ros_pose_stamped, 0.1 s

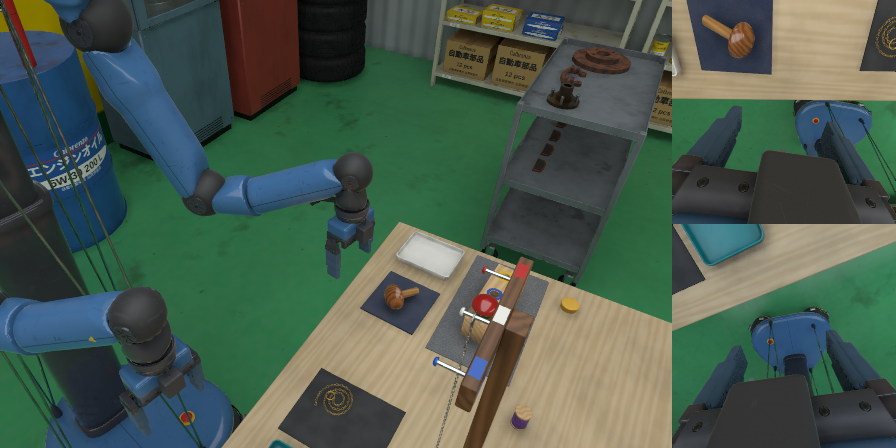R 459 -16 182, 0 0 -100, 0 -100 0, 94. L 461 440 182, 0 0 -100, 0 -100 0, 94. Base. Camera 957 -189 958, -49 58 -65, 75 66 1
right_pose: {position: {x: 0.4593, y: -0.0164, z: 0.1823}, orientation: {x: 1.000, y: 0.000, z: 0.001, w: 0.000}}
right_gripper: {position: 0.0940}
left_pose: {position: {x: 0.4608, y: 0.4401, z: 0.1823}, orientation: {x: 1.000, y: 0.000, z: 0.001, w: 0.000}}
left_gripper: {position: 0.0940}
base: {forward: 0.0000, left: 0.0000, turn_left: 0.000}

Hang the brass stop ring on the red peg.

right_pose: {position: {x: 0.4608, y: -0.0166, z: 0.1814}, orientation: {x: 1.000, y: 0.000, z: 0.000, w: 0.000}}
left_pose: {position: {x: 0.4622, y: 0.4398, z: 0.1816}, orientation: {x: 1.000, y: 0.000, z: 0.000, w: 0.000}}
base: {forward: 0.0005, left: -0.0001, turn_left: 0.000}
